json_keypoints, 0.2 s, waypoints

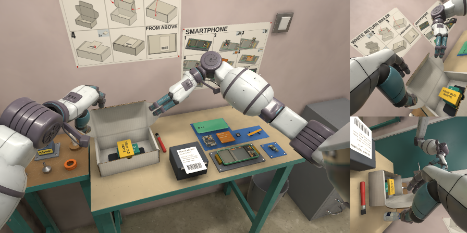R 842 31 187, 39 60 -70, -71 68 19, 66, tips 21 15 154, 30 101 155, 6 101 154. L 732 276 277, 51 -8 -86, -72 51 -48, 66, tips 21 -15 153, 29 -101 154, 5 -101 154. Base. Camera 123 214 712, 75 -25 -61, -31 -95 2
{"right": {"points": [795.7, -40.9, 271.2, 872.4, 2.3, 179.1, 811.5, 60.4, 195.5], "thumb": [20.9, 15.1, 153.5], "index": [30.0, 101.1, 154.7], "middle": [6.0, 101.4, 154.5]}, "left": {"points": [670.9, 286.1, 379.5, 701.2, 297.9, 256.2, 763.0, 254.4, 297.3], "thumb": [21.1, -14.7, 153.0], "index": [29.4, -100.8, 154.3], "middle": [5.4, -101.2, 154.1]}, "base": [0.0, 0.0, 0.000]}

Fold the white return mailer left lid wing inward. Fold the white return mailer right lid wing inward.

{"right": {"points": [796.3, -41.5, 270.8, 873.0, 1.5, 178.6, 812.0, 59.9, 195.1], "thumb": [21.0, 15.0, 153.5], "index": [30.0, 101.5, 154.7], "middle": [6.0, 101.5, 154.5]}, "left": {"points": [678.5, 323.7, 370.9, 714.2, 329.6, 248.5, 765.6, 274.7, 291.6], "thumb": [21.1, -14.8, 153.0], "index": [29.4, -101.1, 154.3], "middle": [5.4, -101.5, 154.2]}}
